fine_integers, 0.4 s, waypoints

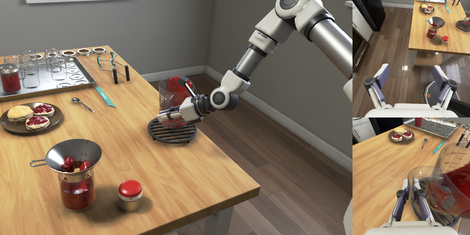R 609 -501 1034, 85 -10 -51, -8 -100 5, 8. L 545 267 1256, 58 -51 -64, -66 -75 0, 96. Camera 365 409 1596, 18 -84 -51, -96 -26 8
60859,-50080,103441,26581,-742,15031,838,54464,26694,125611,24308,-9170,11421,9600

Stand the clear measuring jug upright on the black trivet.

60950,-49863,103539,26502,-656,14987,0,54452,26723,125612,24298,-9168,11436,9600
